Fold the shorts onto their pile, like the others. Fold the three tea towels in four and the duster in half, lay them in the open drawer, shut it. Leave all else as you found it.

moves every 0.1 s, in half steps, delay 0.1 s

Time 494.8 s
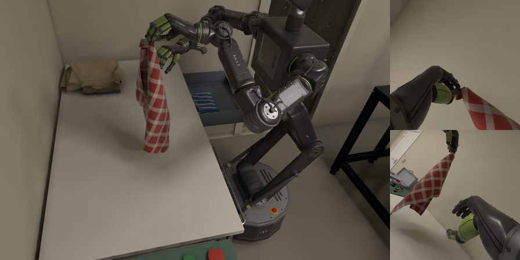C541 R475671550455567441460426446043t514518624i521576626m504576626r487577622l472579609e540649658 L472602476418552478554584500000t515453622i522442625m504449623r487449622l472447609e561639432

hold
hold
hold
hold
hold
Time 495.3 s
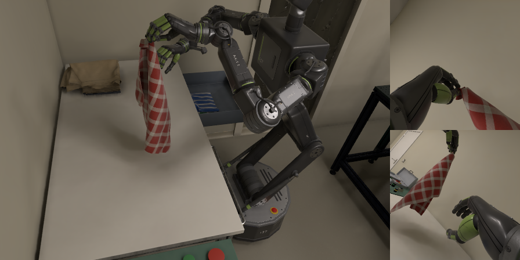C541 R475671550455567441460426446043t514518624i521576626m504576626r487577622l472579609e540649658 L472602476418552478554584500000t515453622i522442625m504449623r487449622l472447609e561639432

hold
hold
hold
hold
hold
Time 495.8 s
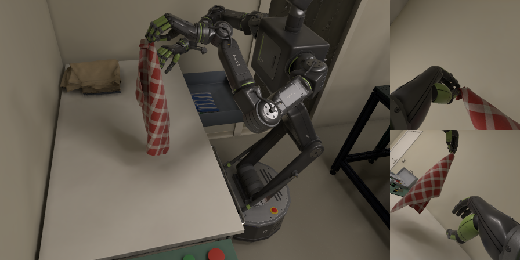C541 R475671550455567441460426446043t514518624i521576626m504576626r487577622l472579609e540649658 L472602476418552478554584500000t515453622i522442625m504449623r487449622l472447609e561639432

hold
hold
hold
hold
hold
